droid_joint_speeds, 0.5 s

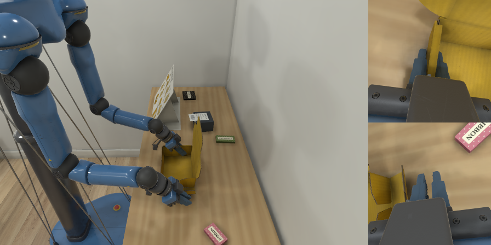R joints 13 -5 103 18 -61 -14, 540 -266 91, 64 12 -76, 1 -99 -15, 12. L joints -21 -1 89 -17 -53 27, 537 90 28, 61 0 -79, 0 -100 0, 13. Torso joints 753. Base. Camera 503 -864 903, 3 81 -58, 100 -4 0

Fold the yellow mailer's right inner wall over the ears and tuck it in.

[-0.28, -0.01, 0.02, 0.25, 0.04, 0.42, 0.44, 0.00, 0.00, 0.00, 0.00, 0.00, 0.00, 0.90, 0.000, 0.000, 0.000, 0.000]
